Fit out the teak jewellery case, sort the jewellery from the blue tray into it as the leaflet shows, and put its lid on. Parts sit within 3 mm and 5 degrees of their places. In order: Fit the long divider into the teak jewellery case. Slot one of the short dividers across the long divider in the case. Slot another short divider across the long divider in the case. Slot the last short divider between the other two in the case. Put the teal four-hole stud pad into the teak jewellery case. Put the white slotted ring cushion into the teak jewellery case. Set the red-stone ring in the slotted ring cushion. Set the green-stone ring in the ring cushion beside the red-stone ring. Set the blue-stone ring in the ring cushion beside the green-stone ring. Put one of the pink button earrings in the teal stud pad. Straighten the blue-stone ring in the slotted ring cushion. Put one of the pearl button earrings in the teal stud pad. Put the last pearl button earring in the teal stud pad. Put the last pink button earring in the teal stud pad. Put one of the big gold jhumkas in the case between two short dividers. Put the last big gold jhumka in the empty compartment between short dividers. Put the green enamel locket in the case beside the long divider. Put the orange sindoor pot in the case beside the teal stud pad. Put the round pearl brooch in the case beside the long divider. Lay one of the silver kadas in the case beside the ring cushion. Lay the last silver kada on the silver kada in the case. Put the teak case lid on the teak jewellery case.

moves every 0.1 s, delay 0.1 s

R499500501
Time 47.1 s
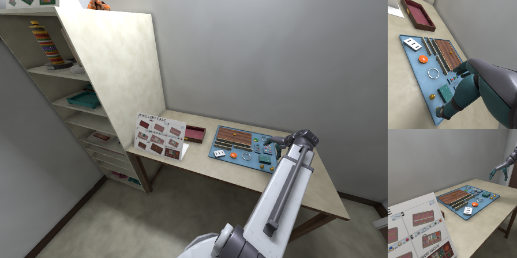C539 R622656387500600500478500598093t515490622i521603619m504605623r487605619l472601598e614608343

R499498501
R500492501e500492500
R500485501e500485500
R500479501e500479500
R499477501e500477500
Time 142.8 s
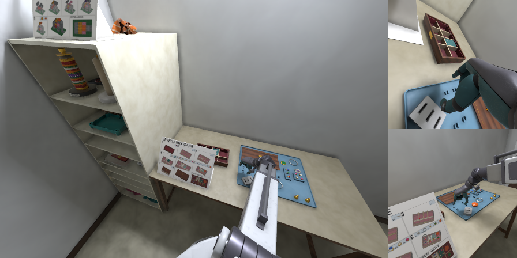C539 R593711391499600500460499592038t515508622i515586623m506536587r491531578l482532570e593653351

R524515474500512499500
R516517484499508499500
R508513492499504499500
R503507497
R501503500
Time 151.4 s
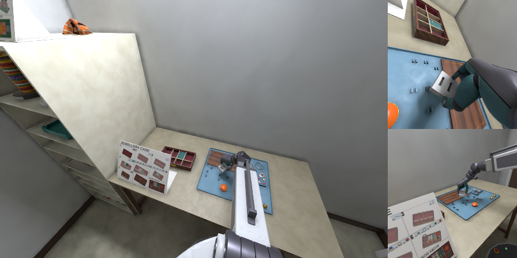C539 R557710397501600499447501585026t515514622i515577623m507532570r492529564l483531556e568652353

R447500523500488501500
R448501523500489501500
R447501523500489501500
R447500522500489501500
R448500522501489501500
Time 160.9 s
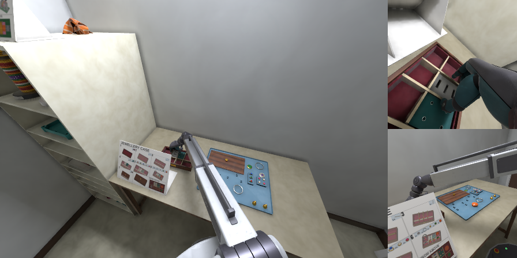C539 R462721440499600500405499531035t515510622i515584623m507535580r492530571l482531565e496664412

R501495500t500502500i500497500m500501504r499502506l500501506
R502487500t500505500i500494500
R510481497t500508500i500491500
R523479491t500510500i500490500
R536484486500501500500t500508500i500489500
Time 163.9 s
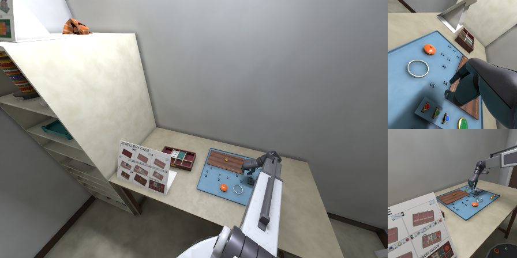C539 R596712383499600501406499534005t515531622i516565622m506536587r491531578l482532570e611655357

R522517492
R512513496500501498500
R505507499
R501503500
hold
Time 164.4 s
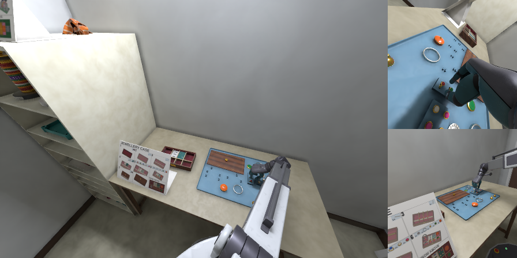C539 R610719377500600501406500535005t515531622i516565622m506536587r491531578l482532570e621660353

hold
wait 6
R499500502
R498500502
hold
hold
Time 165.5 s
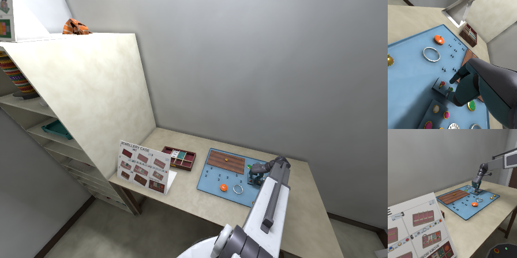C539 R610719377500600500406500535005t515531622i516565622m506536587r491531578l482532570e620660354

hold
R497503497
R493506494
R493510495
R495512497499499500500
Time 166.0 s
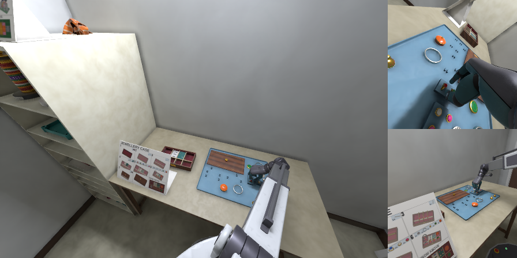C539 R608720375500600501406500535005t515531622i516565622m506536587r491531578l482532570e619661352

R498510499
R499507500
hold
hold
hold
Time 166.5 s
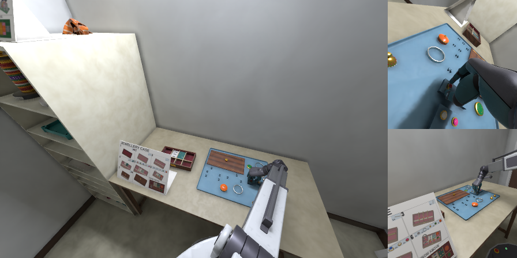C539 R607724374500600500406500534005t515531622i516565622m506536587r491531578l482532570e618665352

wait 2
R500500501t500504500i500501500
Rt500505500i500499500
Rt500505500i500499500
R500500501t500504500i500499500
Rt500504500i500498500
Rt500504500i500498500
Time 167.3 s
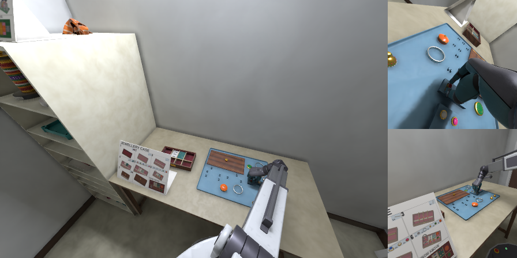C539 R607724375500600500406500534000t515536622i516564622m506536587r491531578l482532570e618665352

Rt500504500i500497500
Rt500501500i500499500
Rt500502499i500497500m500499498r500499497l501500499
Rt500504498i500496499m500499496r500499496l501500497
hold
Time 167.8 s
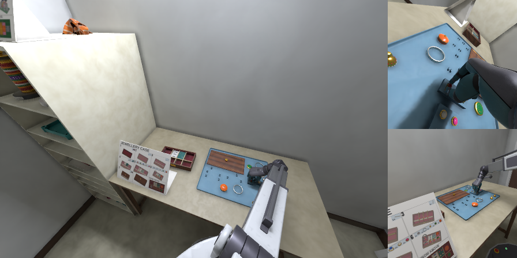C539 R607724375500600500406500534000t515538622i516563622m506536586r491531578l482532570e618665352

Rm500499496r500499496l501500498
Ri500497500l501500499
hold
hold
R499496501
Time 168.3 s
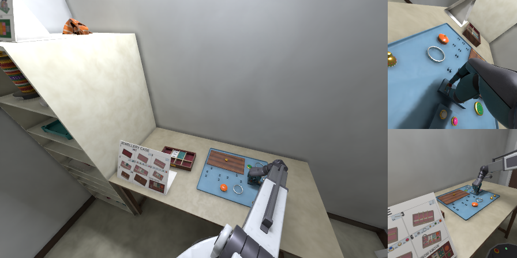C539 R607724375500600500406500534000t515539622i516563622m506535582r492530574l482531566e618665352

R499491501
R499481501
R495472502
R482468507
R468470513
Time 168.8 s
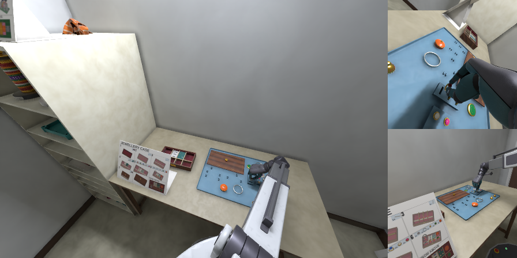C539 R606715375501600500406501534000t515538622i516562622m506535582r492530574l482531566e617658352

R456481517
R450494520
R448500521
R447501521500499501500
R447500521
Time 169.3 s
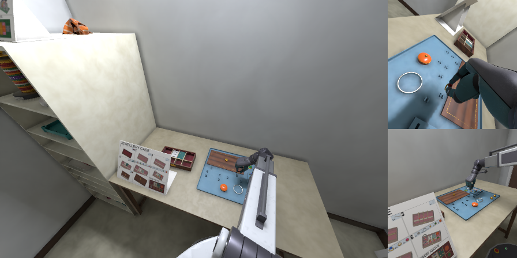C539 R581708385501600499406501534000t515538622i516562622m506535582r492530574l482531566e598651358

R447500522
R447500521501500501500
R448501521501499501500
R448501521
R448501522
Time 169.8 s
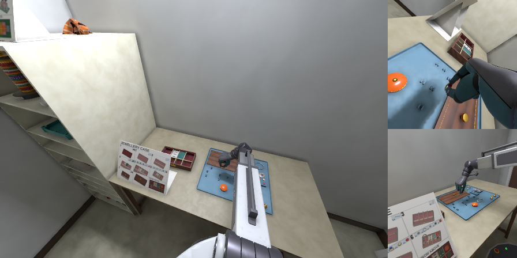C539 R553708396501600499405501532000t515538622i516562622m506535582r492530574l482531566e575651368

R447500522
R447500521
R447500521501499501500
R447501522
R448501522
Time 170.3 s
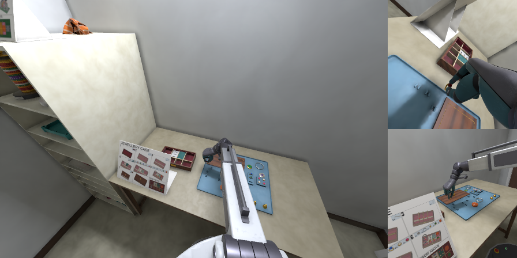C539 R525708408501600499405501531000t515538622i516562622m506535582r492530574l482531566e552651378

R448500521
R448500521
R448500521500499501500
R448501522
R448501522t501503499l501500500
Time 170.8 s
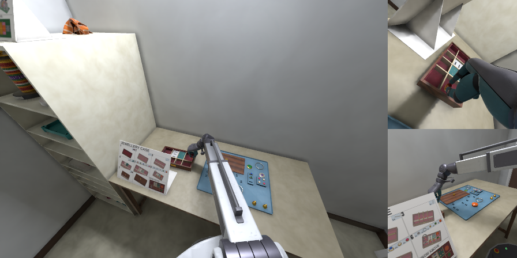C539 R500708418501600499405501530000t515538622i516562622m506535582r492530574l482531566e528651389

R448501522501500501500
R448500521501499501500
R448501521
R450505521
R464514516
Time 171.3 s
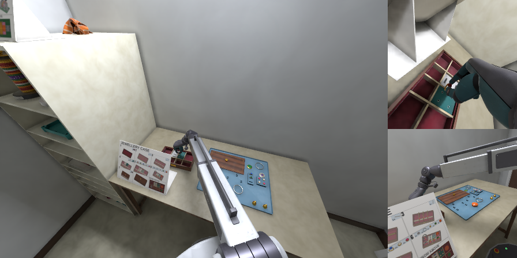C539 R472708429501600499404501529000t515538622i516562622m506535582r492530574l482531566e504652401

R480522509
R492520505
R498513502
R500506501
hold
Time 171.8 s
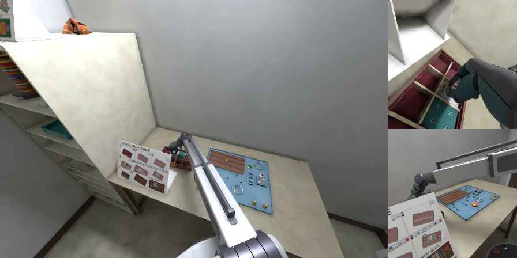C539 R461717433500600500404500529000t515538622i516562622m506535582r492530574l482531566e495659406

hold
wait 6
R502500500
hold
hold
hold
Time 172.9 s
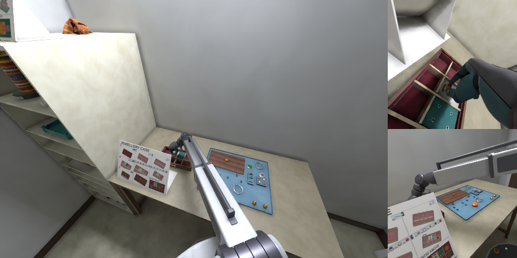C539 R461717434500600500404500529000t515538622i516562622m506535582r492530574l482531566e495660406

R501501500500500501500t501505498i501496499m500499499r500500498l501500500
R501503500501500503500m500499498r500500497l501500499
R502504501501500504500i501495499m500499497l501500498
R502504500500500503500r500500497
R501503500t500504499r500500497
R500504500
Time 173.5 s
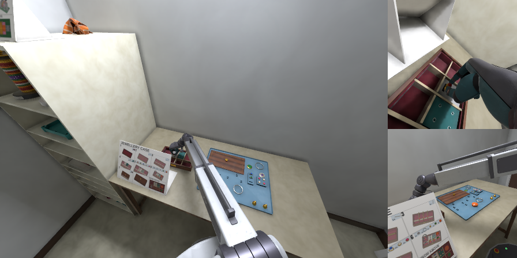C539 R462718434496600501404496529000t516539621i516562622m506534580r492530572l483531564e497662406

R500505500m500500499
R501505500
R501504501
R502503501
R501502500
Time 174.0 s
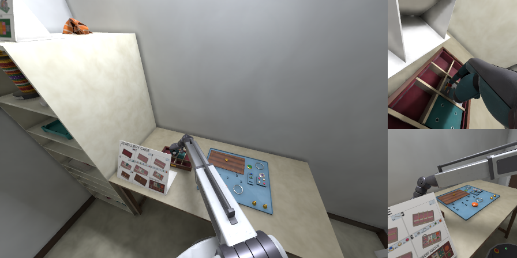C539 R462721433495600501404495529000t515538622i516562622m506534578r492530571l483531563e497664406

R499502500
R501500501
R502500501
hold
hold
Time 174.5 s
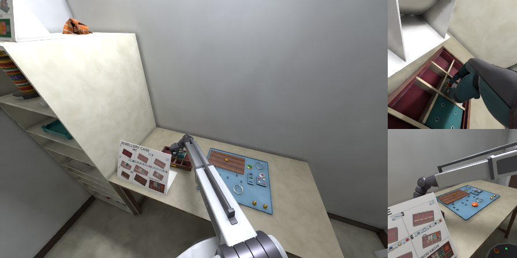C539 R462721434495600501404495529000t515539622i516562622m506534578r492530571l483531563e498665406

hold
hold
R500498500
R500495500
R501493500
R501493500
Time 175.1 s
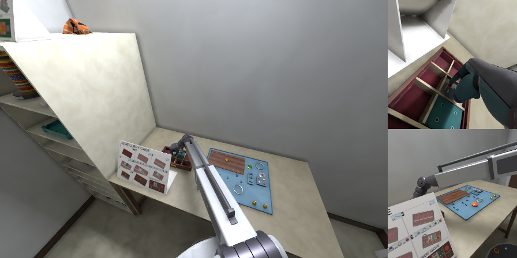C539 R462720433496600501404496529000t515539622i516562622m506534578r492530571l483531563e497664405

hold
hold
R500500501
hold
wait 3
R501500500501500500500
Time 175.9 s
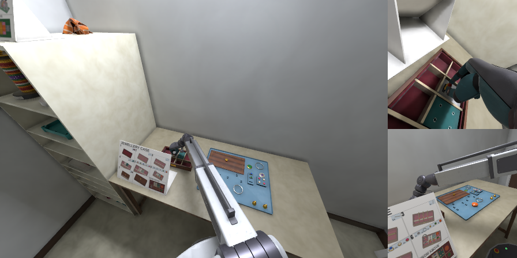C539 R462718434496600501404496529000t515539622i516562622m506534578r492530571l483531563e497662406

R500500500502500500500
R499501500502500500500
R500502500
R501503500
R501504500
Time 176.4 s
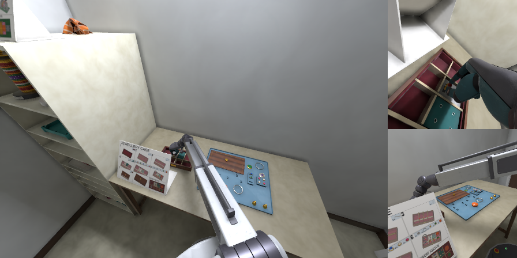C539 R462719433496600503404495529000t515539622i516562622m506534578r492530571l483531563e497663404

R501505500
R501505501
R501504501
R500503500
R499502500
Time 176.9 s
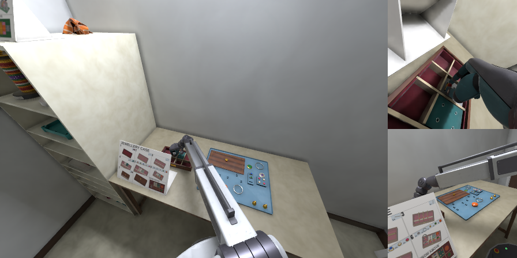C539 R462721433496600503404495529000t515539622i516562622m506534578r492530571l483531563e497665404

R498501501
hold
R501500501
hold
hold
